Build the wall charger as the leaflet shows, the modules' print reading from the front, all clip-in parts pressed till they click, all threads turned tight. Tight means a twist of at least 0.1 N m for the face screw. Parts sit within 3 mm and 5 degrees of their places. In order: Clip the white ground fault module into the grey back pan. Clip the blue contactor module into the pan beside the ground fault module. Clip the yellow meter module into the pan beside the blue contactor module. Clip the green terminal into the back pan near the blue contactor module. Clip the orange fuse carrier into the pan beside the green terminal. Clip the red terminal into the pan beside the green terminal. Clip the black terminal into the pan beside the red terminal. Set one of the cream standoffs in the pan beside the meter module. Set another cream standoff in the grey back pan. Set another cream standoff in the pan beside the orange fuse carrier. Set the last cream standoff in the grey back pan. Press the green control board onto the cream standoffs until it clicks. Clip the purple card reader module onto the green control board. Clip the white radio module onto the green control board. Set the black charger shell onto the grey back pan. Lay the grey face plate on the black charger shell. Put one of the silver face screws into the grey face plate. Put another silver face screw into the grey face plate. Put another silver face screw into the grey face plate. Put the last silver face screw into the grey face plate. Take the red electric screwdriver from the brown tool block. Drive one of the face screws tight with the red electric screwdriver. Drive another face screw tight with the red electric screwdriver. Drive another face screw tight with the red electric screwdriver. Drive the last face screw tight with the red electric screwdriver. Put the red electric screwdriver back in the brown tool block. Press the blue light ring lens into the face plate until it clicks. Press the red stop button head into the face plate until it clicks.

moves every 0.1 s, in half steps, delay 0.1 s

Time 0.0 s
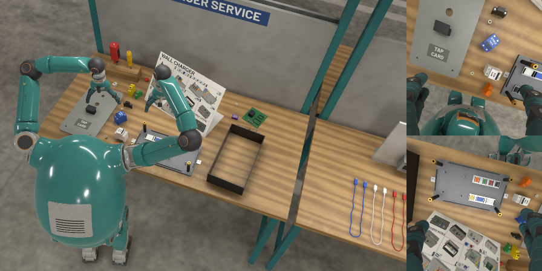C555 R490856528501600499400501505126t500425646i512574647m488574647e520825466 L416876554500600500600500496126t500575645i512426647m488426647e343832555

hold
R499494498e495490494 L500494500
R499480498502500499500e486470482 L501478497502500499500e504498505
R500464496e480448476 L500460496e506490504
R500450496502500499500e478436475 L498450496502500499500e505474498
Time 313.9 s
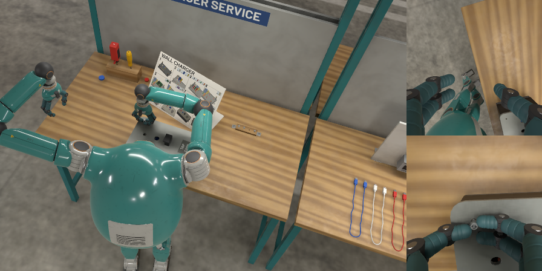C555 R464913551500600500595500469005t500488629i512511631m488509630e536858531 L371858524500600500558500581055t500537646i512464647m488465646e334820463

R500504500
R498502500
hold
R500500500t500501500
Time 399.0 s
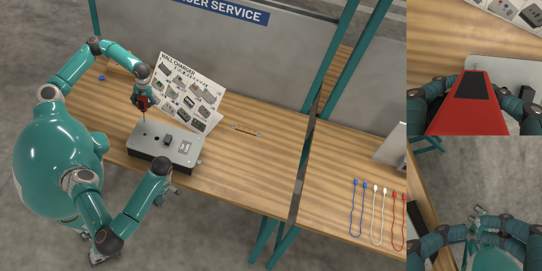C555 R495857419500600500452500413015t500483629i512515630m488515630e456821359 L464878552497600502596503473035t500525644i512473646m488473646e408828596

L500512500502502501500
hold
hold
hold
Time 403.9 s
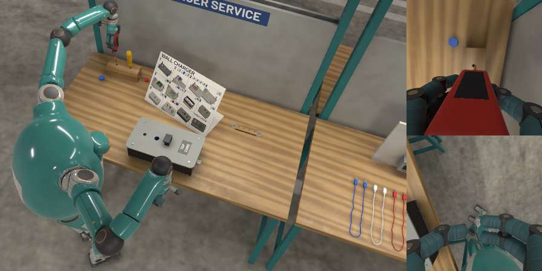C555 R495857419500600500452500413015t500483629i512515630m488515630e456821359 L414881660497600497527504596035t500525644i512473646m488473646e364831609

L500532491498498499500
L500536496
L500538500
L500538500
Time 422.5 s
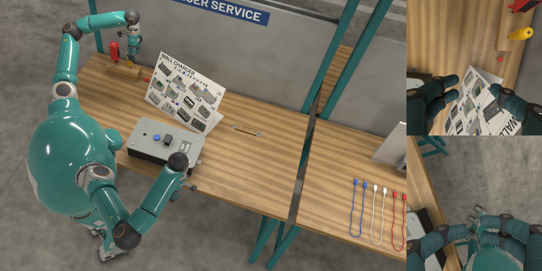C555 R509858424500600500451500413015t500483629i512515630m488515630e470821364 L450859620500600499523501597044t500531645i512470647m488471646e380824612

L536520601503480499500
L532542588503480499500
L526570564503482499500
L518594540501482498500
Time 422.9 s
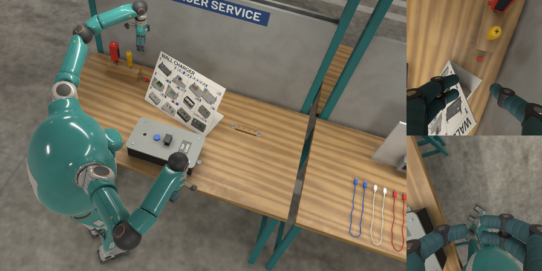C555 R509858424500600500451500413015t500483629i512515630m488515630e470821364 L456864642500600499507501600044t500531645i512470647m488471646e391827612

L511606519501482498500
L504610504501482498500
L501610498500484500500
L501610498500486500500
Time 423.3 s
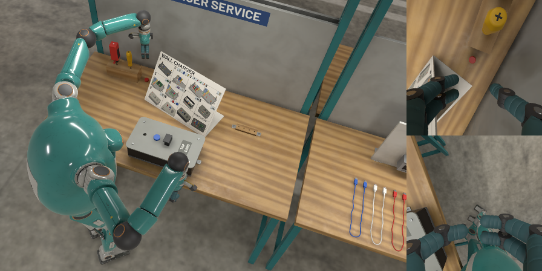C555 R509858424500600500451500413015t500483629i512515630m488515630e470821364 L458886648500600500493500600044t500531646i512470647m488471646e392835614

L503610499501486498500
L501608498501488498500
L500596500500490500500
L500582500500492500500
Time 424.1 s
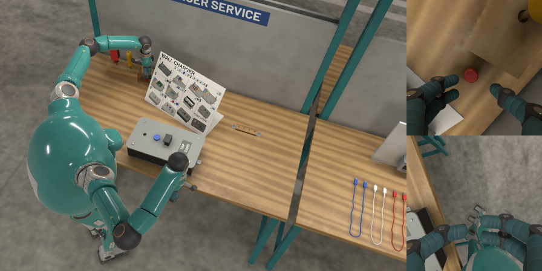C555 R509858424500600500451500413015t500483629i512515630m488515630e470821364 L458923648500600500479500598044t500531645i512470647m488471646e393850615

hold
L496516498t500498500i500502500m500501500
L494532495t500496499i500503499m500503499
L496536496t500483495i500513497m500513497
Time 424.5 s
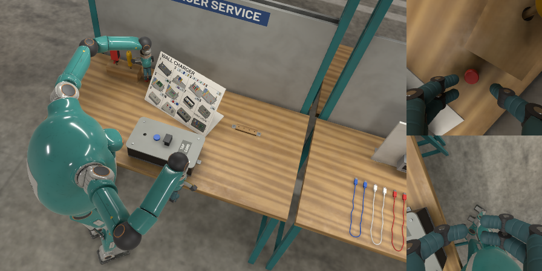C555 R509858423500600500451500413015t500483629i512515630m488515630e470821364 L458925648500600500479500598043t500531645i512470647m488471646e392851615

L498528499t500496500i500503500m500503500
L500516500t500485496i500512498m500511498
Lt500507503i500496502m500496502
hold
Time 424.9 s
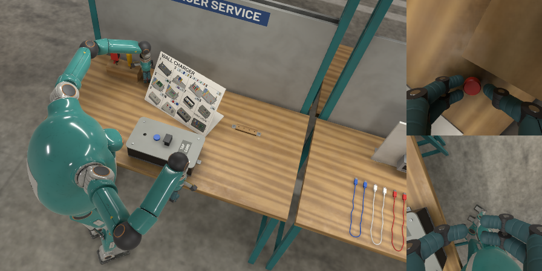C555 R509858424500600500451500413015t500483629i512515630m488515630e470821364 L457931647500600500480500598026t500521644i512478645m488478645e392854615

hold
Lt500497500i500504500m500504500
Lt500488500i500512500m500512500
Lt500487500i500512500m500512500
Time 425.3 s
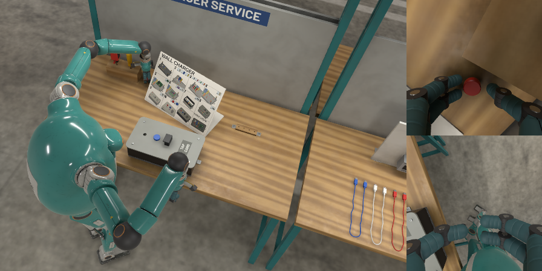C555 R509858424500600500451500413015t500483629i512515630m488515630e470821364 L457931647500600500480500598033t500526646i512476647m488476647e392854615

Lt500498500i500502500m500502500
Lt500495497i500504498m500503498
Lt500490494i500507496m500507496
Lt500487494i500509496m500509496
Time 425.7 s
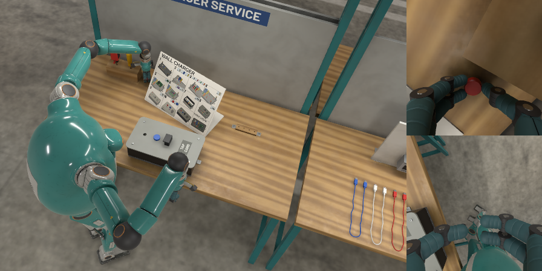C555 R509858423500600500451500413015t500483629i512515630m488515630e470821364 L457931647500600500480500598020t500519646i512482647m488482647e392854615

hold
L500496500t500489496i500509497m500510497
L500480500
L501460503
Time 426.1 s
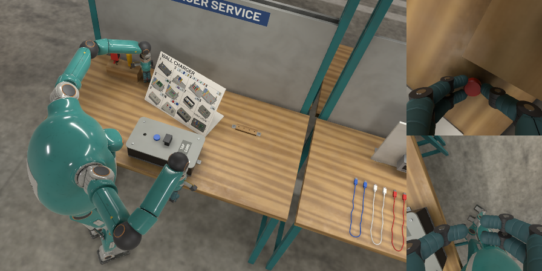C555 R509858424500600500451500413015t500483629i512515630m488515630e470821364 L457931647500600500480500598017t500517644i512483646m488483646e392853615

L501432503
L500410500
L499400493499504502500
L500404482499512502500
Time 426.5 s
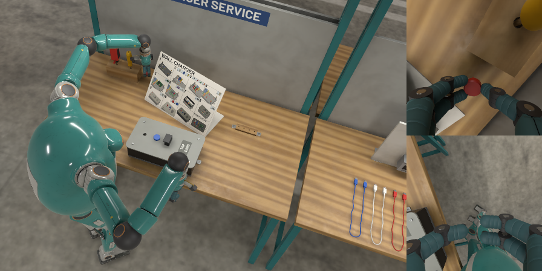C555 R509858424500600500451500413015t500483629i512515630m488515630e470821364 L458917647501600500480500598017t500517645i512483646m488483646e391847616

L505424451500520500500
L507446420500528500500
L507472403499534502500
L508488396497536501500
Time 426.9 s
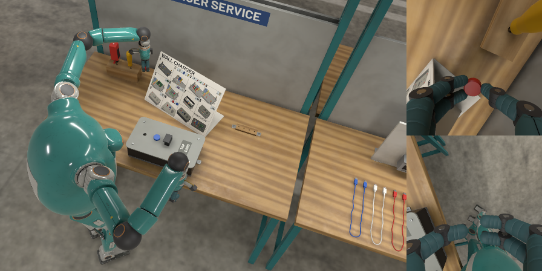C555 R509858424500600500451500413015t500483629i512515630m488515630e470821364 L458900637500600500494500600017t500517645i512483646m488483646e387840616

L508496396498540499500e496488498
L507500396500544500500
L508500394500546500500
L508502394497546501500
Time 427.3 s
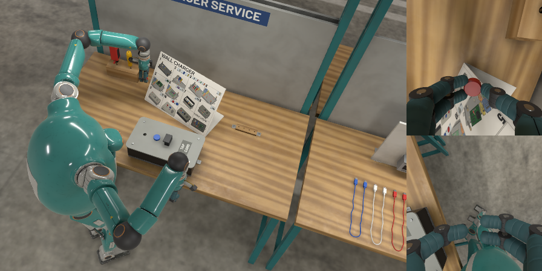C555 R509858424500600500451500413015t500483629i512515630m488515630e470821364 L460899614500600501524499597017t500517645i512483646m488483646e386837615

L508498394497546501500
L508500394498548499500
L508500396498550499500
L508500396500548500500
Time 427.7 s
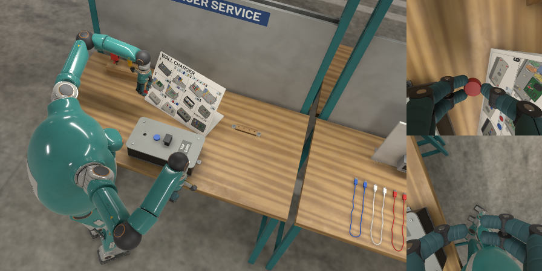C555 R509858424500600500451500413015t500483629i512515630m488515630e470821364 L463899591500600500557500582017t500517645i512483646m488483646e392839615

L508498394500546500500e558500487
L508498396499546502500
L507500396497544501500
L508500396498540499500
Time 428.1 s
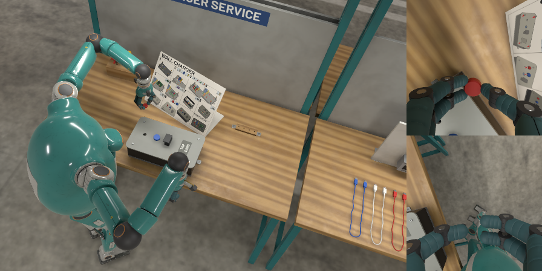C555 R509858424500600500451500413015t500483629i512515630m488515630e470821364 L465898567500600500583500556017t500517645i512483646m488483646e405839612

L507500396500536500500
L507500398500532500500
L507508410498526499500
L506516427498520499500
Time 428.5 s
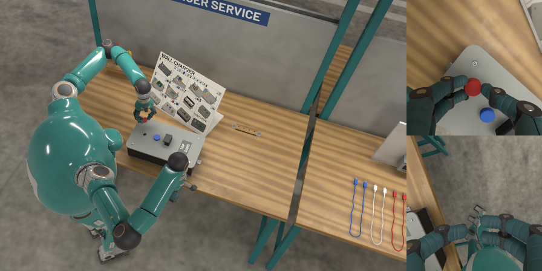C555 R509858424500600500451500413015t500483629i512515630m488515630e470821364 L467899544500600500595500531017t500517645i512483646m488483646e422841604

L502524456499512502500
L501524485
L501514498498502499500
hold
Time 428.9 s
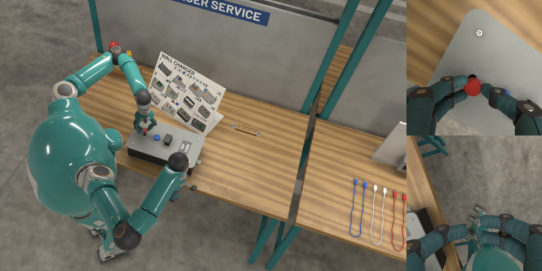C555 R509858423500600500451500413015t500483629i512515630m488515630e470821364 L468903534499600500598501521017t500517645i512483646m488483646e431845598

L500500500
hold
L500502500
L500504500
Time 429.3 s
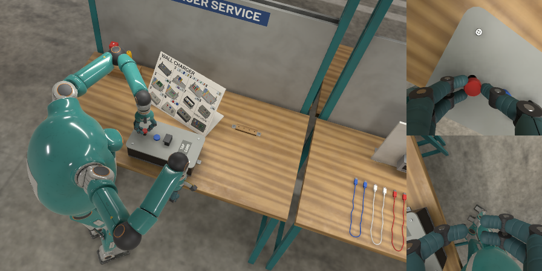C555 R509858423500600500451500413015t500483629i512515630m488515630e470821364 L468904534500600499598500520017t500517645i512483646m488483646e430845598

L498506499502500501500
L498508499
L498510499502498501500
L500510500
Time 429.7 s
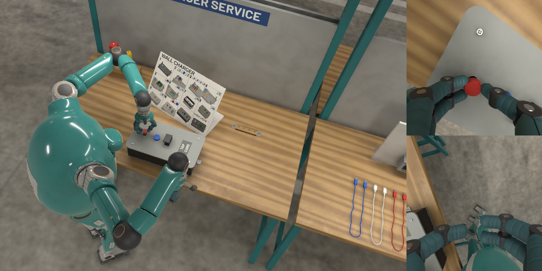C555 R509858423500600500451500413015t500483629i512515630m488515630e470821364 L467905534499600500598501520017t500517645i512483646m488483646e431846598

L500508500
L500508500
L500510500
L500512500
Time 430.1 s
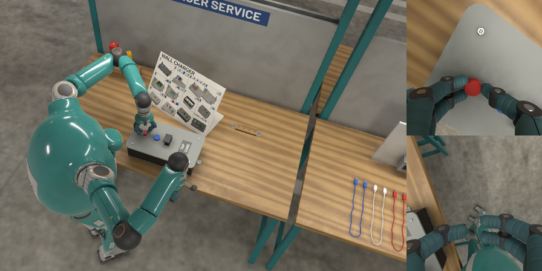C555 R509858424500600500451500413015t500483629i512515630m488515630e470821364 L467907534499600500598501521017t500517645i512483646m488483646e431847598

L500512500
hold
L500500500
hold
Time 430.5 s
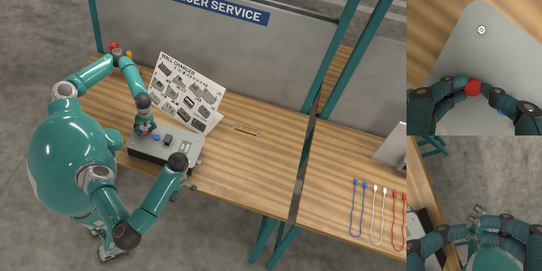C555 R509858423500600500451500413015t500483629i512515630m488515630e470821364 L467908533499600500598501521017t500517644i512483646m488483646e431848598

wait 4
Lt500485494i500512496m500513495
L501504503t500472486i500523490m500524489
L501508503t500461474i500533483m500533482
L499512502i500533482m500534481
L499516502t500462474
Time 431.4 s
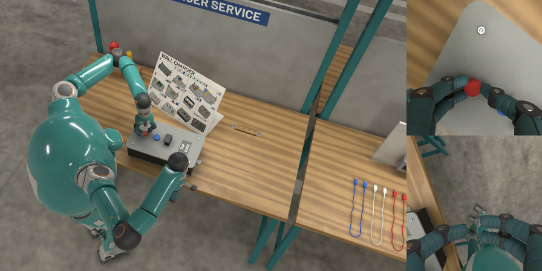C555 R509858423500600500451500413015t500483629i512515630m488515630e470821364 L467908534499600500598501521015t500516644i512484646m488483646e431848598

L500518500
L500520500501500503500t500463475
L499522502
L499524502t500463474m500533483
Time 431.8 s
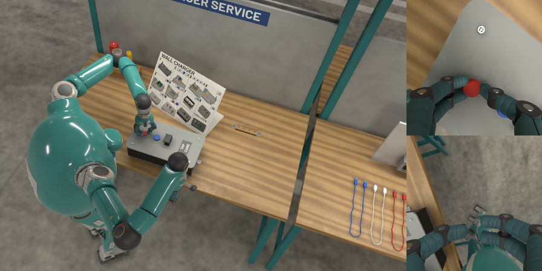C555 R509858423500600500451500413015t500483629i512515630m488515630e470821364 L467909534499600500598501521014t500515643i512484645m488483646e431848598

L499526502
L499530502
hold
R504500502 L502500501
hold
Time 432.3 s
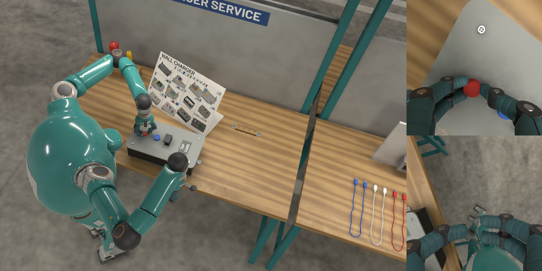C555 R509858423500600500451500413015t500483629i512515630m488515630e470821364 L467910534499600500598501521014t500515643i512484645m488483645e431849598

L500502500
hold
hold
hold
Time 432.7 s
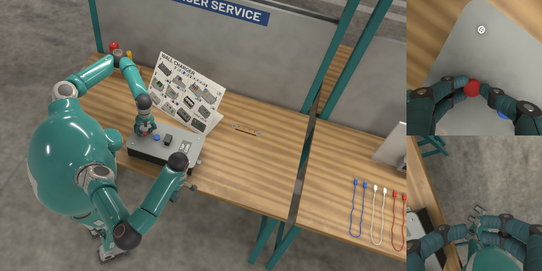C555 R509858424500600500451500413015t500483629i512515630m488515630e470821364 L467909534498600501598502521014t500515643i512484645m488483646e431849598

Lt500475487i500521491m500522491
R500502500 Lt500496498i500504499m500504499
Lt500501500i500499500m500499500
Lt500502500i500498500m500498500
Lt500503500i500497500m500497500
Lt500506500i500493500m500494500
Lt500514501i500487500m500488500
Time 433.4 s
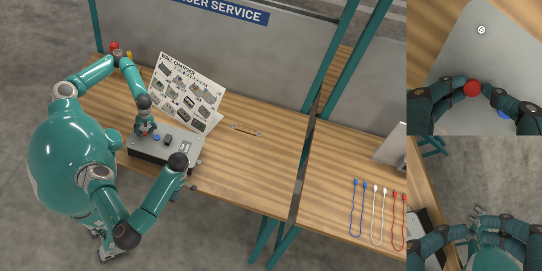C555 R509858424500600500451500413015t500483629i512515630m488515630e470821364 L467909534498600501598502521021t500519644i512481646m488480646e431849598

Lt500511502i500485501m500486501
L497502501t500509502i500486501m500487501
Lt500506502m500491501
Lt500506501i500494500m500494500
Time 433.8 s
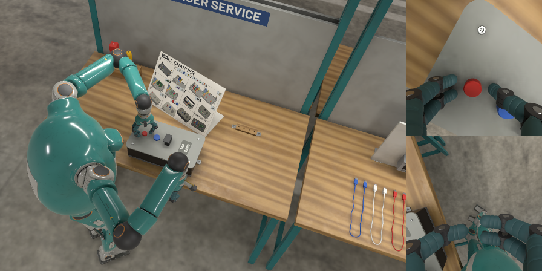C555 R509858423500600500451500413015t500483629i512515630m488515630e470821364 L467909534498600501598501521045t500529645i512466646m488467646e431848598

L502504501t500505501i500495500m500495500
L502498501t500497499i500504499m500504499
L502484501t500488497i500513498m500513498
L501462503t500477492i500522496m500522496
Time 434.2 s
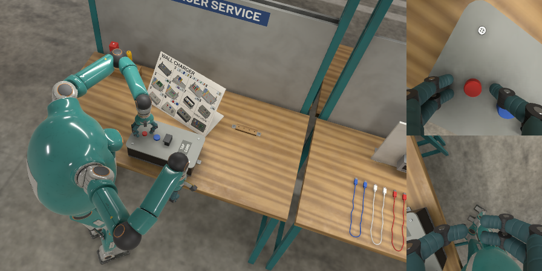C555 R509858424500600500451500413015t500483629i512515630m488515630e470821364 L467909534498600501598501521048t500529645i512464646m488465646e431848598

L495438509t500505501i500503501m500502501
L489424517
L486418527
L485416535
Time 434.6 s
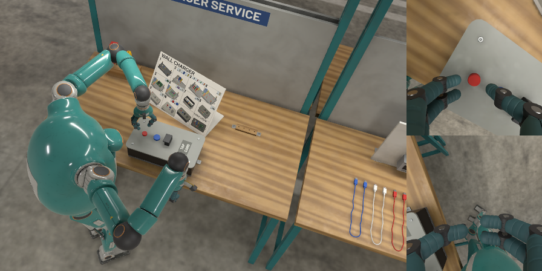C555 R509858423500600500451500413015t500483629i512515630m488515630e470821364 L466895536499600501598501521039t500528645i512472646m488472646e429841599

L482416536
L483422534
L486434531
L489450526
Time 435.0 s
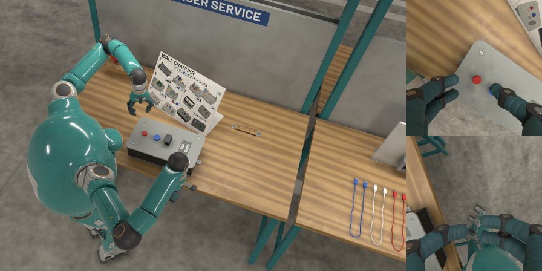C555 R509858424500600500451500413015t500483629i512515630m488515630e470821364 L462877544499600500598501521045t500532645i512470647m488470647e421832603

L492466516
L495480509
hold
hold
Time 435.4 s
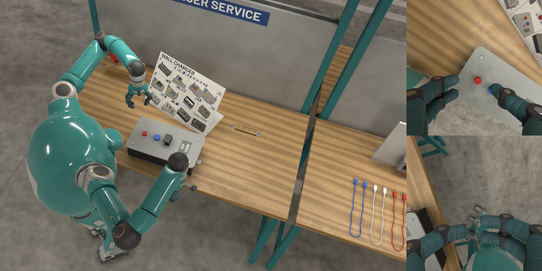C555 R509858424500600500451500413015t500483629i512515630m488515630e470821364 L460870547498600500598502521045t500532645i512470647m488470647e417828604

hold
hold
hold
hold
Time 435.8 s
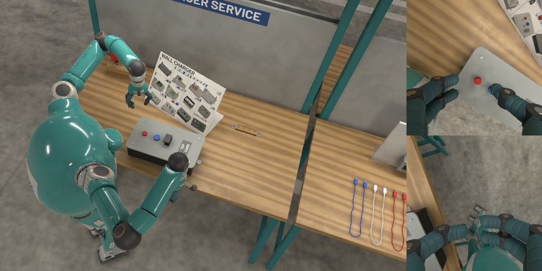C555 R509858424500600500451500413015t500483629i512515630m488515630e470821364 L460870547498600500598502521045t500532645i512470647m488470647e417828604

hold
hold
hold
hold
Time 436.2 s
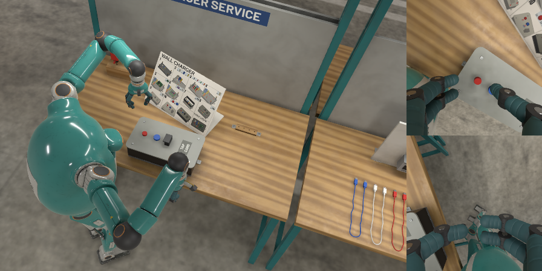C555 R509858424500600500451500413015t500483629i512515630m488515630e470821364 L460870547498600500598502521045t500532645i512470647m488470647e417828604

done
